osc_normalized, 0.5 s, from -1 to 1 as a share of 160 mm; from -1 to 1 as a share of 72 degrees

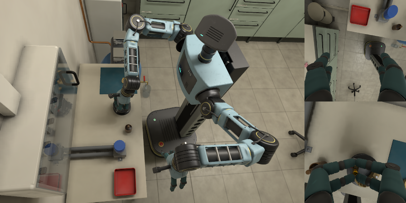R 486 21 86, 34 3 -94, 11 -99 0, 0, tips 19 -7 108, 19 7 108, -19 9 109, -19 -8 109. L 342 456 339, 0 0 -100, 0 -100 0, 112, tips 19 66 131, 19 -66 131, -19 -66 131, -19 66 131. Base. Camera 536 536 1133, -21 -42 -88, -96 24 12

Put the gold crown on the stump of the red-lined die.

[0.000, 0.003, -0.015, 0.000, 0.000, 0.000, 1.00, 0.000, 0.000, 0.000, 0.000, 0.000, 0.000, 0.000, 0.000, 0.000, 0.000, 0.000, 0.000, 0.000, 0.000, 0.000, 0.000, 0.000, 0.000, -1.00, 0.000, 0.000, 0.000, 0.000, 0.000, 0.000, 0.000, 0.000, 0.000, 0.000, 0.000, 0.000, 0.000, 0.000, 0.000]
